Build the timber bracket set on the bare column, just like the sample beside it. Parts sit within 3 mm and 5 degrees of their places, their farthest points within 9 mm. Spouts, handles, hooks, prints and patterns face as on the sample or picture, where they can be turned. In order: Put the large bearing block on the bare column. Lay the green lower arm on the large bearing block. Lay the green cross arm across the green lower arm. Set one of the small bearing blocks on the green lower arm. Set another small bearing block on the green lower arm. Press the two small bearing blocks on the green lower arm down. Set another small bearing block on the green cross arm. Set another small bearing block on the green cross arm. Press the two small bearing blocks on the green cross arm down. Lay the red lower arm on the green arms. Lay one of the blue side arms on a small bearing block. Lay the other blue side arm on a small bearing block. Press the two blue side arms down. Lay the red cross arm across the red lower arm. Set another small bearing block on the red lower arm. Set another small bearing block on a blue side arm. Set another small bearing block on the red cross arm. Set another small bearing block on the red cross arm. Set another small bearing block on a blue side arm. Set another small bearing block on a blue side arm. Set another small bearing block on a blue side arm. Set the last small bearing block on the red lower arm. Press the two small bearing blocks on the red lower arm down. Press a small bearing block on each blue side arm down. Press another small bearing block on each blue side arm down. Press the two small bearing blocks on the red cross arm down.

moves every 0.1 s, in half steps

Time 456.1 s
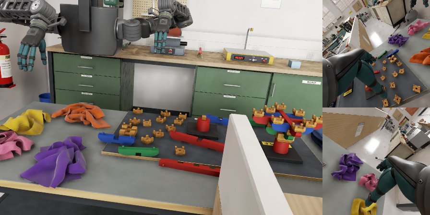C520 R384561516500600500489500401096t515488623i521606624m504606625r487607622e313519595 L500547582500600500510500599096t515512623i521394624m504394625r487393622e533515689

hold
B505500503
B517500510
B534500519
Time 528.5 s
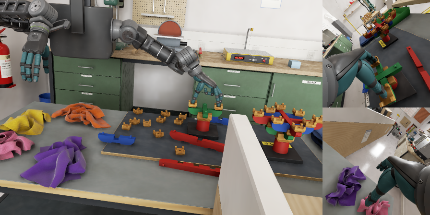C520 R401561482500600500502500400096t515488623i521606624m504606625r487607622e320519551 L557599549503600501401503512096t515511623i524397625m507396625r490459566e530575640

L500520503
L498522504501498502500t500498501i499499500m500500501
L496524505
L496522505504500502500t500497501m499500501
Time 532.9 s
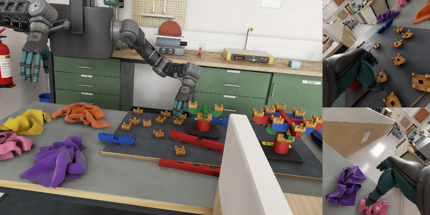C520 R401561482500600500502500400096t515488623i521606624m504606625r487607622e320519551 L531623569500600501536499593069t515495625i524411625m506411625r490460566e508588671

L503514498
L502506499
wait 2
L500500500
hold
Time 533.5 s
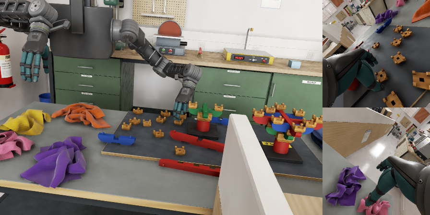C520 R401561482500600500502500400096t515488623i521606624m504606625r487607622e320519551 L531624569500600501537499593069t515495625i524411625m506411625r490460566e508588671

L500512500500502500500t500489500i500513500m500512500
L500530500
L500538500t500490500i500512500m500512500
L498532501t500490500i500512500m500512500
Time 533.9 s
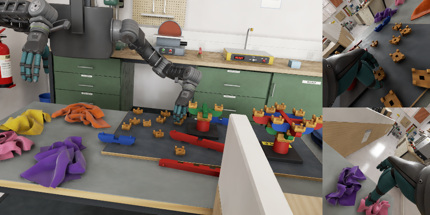C520 R401561482500600500502500400096t515488623i521606624m504606625r487607622e320519551 L531628569500600501538499592050t515486625i524422625m506421625r490460566e507589671

L500520500t500491500i500510500m500512500
L500512500t500490500i500505500m500505500
Lt500501500m500501500
Lt500496499i499502499m500501499
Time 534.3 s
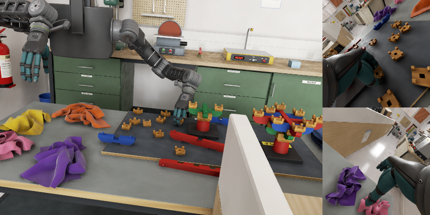C520 R401561482500600500502500400096t515488623i521606624m504606625r487607622e320519551 L531632569500600501538499592034t515479625i524431626m506430626r490460566e507589671

L500496500t501493498i499505499m500505498r500500497
L500486500t501489497i499506499m500505498
L495464503r500500497
L488438511t501489498i500507499m500506499r500500497
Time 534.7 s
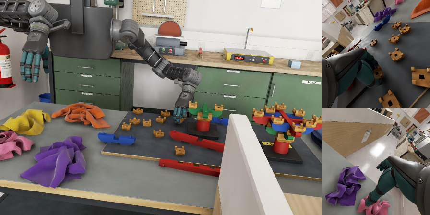C520 R401561482500600500502500400096t515488623i521606624m504606625r487607622e320519551 L530629569500600501538499592032t515478624i523432625m506431625r490460563e507589671

L483416514498498501500
L481400518498492501500r500500497
L501400512500484500500t501488498r500500497
L532406500501474502500
